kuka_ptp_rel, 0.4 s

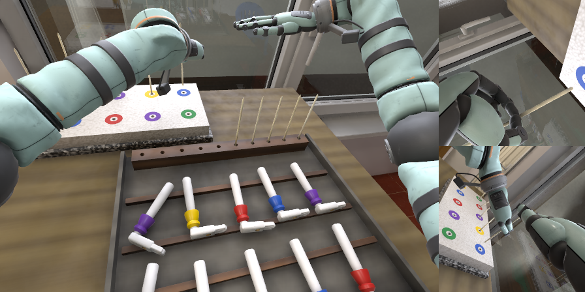R joints 99 53 -19 43 133 -105 -20, 736 -255 192, 16 35 -92, 39 84 38, 25, tips 46 87 63, 22 121 81, 3 129 86. L joints 114 18 -61 44 56 -47 -19, 829 -74 148, 84 25 -48, -29 96 0, 0, tips 15 -31 90, 16 -43 92, 6 -38 54. Torso joints 72. Base. Head -14 23. Camera 290 -25 374, 67 -22 -71, -23 -97 9

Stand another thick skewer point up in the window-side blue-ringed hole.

R: PTP_REL {A1 0.00, A2 -0.01, A3 0.01, A4 -0.08, A5 0.01, A6 -0.02, A7 -0.05}
R: GRIP(24.9)
L: PTP_REL {A1 -0.81, A2 -0.60, A3 -0.31, A4 -0.45, A5 -1.58, A6 0.31, A7 1.32}
L: SET_thumb({thumb_x -0.7, thumb_y 1.0, thumb_z 1.0})
L: SET_middle({middle_x 0.0, middle_y 0.0, middle_z 1.0})
